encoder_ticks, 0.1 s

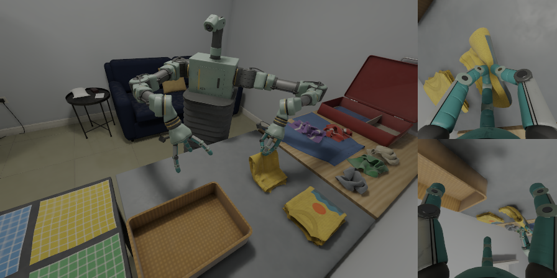R joints 87 12 -80 68 -105 82 58, 611 67 985, 8 52 -85, -88 43 18, 142, tips 0 -82 147, 71 41 147, -71 41 146. L joints 107 86 -109 128 -119 76 -116, 411 380 935, 36 -17 -92, -71 -69 -14, 0, tips 0 14 147, 5 -1 149, -4 -3 149. Torso joints 339. Base. Camera 1117 225 1492, -78 -15 -61, -25 96 8
3043,2189,1142,2816,855,2983,2707,142,0,-82,147,71,41,147,-71,41,146,3261,3029,803,3500,692,2912,732,0,0,14,147,5,-1,149,-4,-3,149,339,0,0,2048

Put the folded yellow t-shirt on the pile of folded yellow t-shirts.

3043,2189,1141,2816,855,2983,2707,142,0,-82,147,71,40,147,-70,41,147,3284,3018,827,3452,739,2957,670,48,0,-16,126,-35,20,108,34,20,108,339,0,0,2048
